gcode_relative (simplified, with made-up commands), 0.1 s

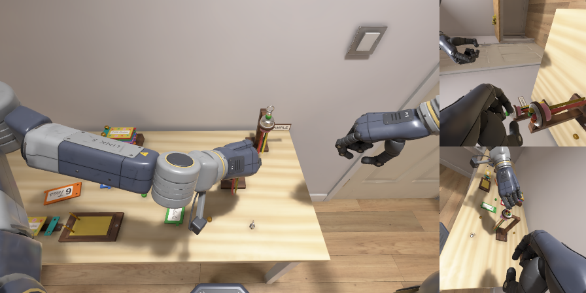R 380 -300 295, 0 1 -100, 42 91 1, 6, tips 18 32 106, 18 62 108, 7 43 74, -10 40 66, -21 39 60. L 427 -46 243, 77 0 -64, -1 100 0, 6, tips 17 -32 106, 18 -62 107, 7 -43 73, -10 -40 65, -21 -39 59. Base. Head 0 49. Camera 111 -1 657, 65 0 -76, 0 -100 0

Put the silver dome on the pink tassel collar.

T1 G91 G1 X-0.4 Y-0.6 Z0.0 A0.0 B0.0 C0.0 S6.2
T2 G91 G1 X-0.2 Y-0.6 Z0.0 A0.0 B0.0 C0.0 S6.0
M100 (base) 0.4 1.8 0.0
